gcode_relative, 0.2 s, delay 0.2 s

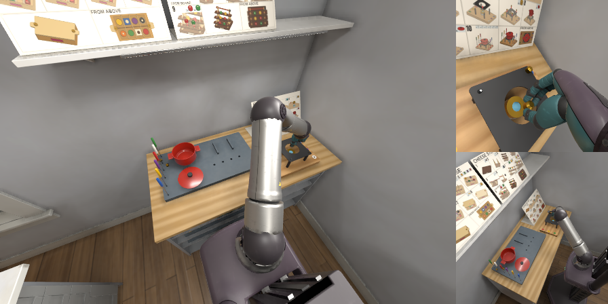R 452 -505 158, 0 1 -100, 50 -87 -1, 9, tips 14 33 124, 24 56 125, 6 57 125, -10 43 56, -22 42 51. Base. Camera 14 121 832, 60 -26 -76, -39 -92 0

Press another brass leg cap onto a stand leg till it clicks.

G91 G1 X-18.0 Y-24.9 Z-7.2 A0.1 B0.0 C-2.8 S0.0
